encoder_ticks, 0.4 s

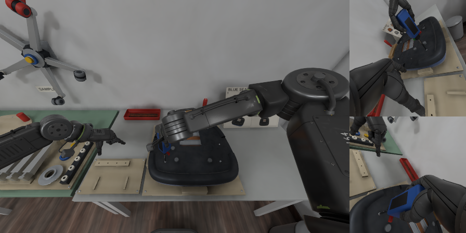R joints 107 20 -106 123 58 -66 86, 423 51 1047, 1 0 -100, 88 47 1, 37, tips 5 13 104, 19 60 106, 4 64 106, -11 66 102, -23 57 92. L joints 51 83 -56 122 98 -53 -25, 416 268 1010, 0 0 -100, -53 85 0, 60, tips 13 10 103, 13 -88 104, 5 -37 63, -9 -34 56, -18 -33 50. Torso joints 766. Base. Head 0 42. Camera 135 1 1444, 74 0 -67, 0 -100 0
3260,2272,841,3445,2710,1298,3028,37,5,13,104,19,60,106,4,64,106,-11,66,102,-23,57,92,2624,2994,1411,3441,3166,1440,1765,60,13,10,103,13,-88,104,5,-37,63,-9,-34,56,-18,-33,50,766,0,0,2048,2047,2525

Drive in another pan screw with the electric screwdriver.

3253,2267,834,3440,2705,1294,3034,21,23,38,98,17,51,103,4,53,102,-10,61,101,-23,57,92,2625,2992,1411,3439,3166,1438,1765,60,13,10,103,13,-89,104,6,-37,63,-9,-34,56,-18,-33,50,766,0,0,2048,2047,2525
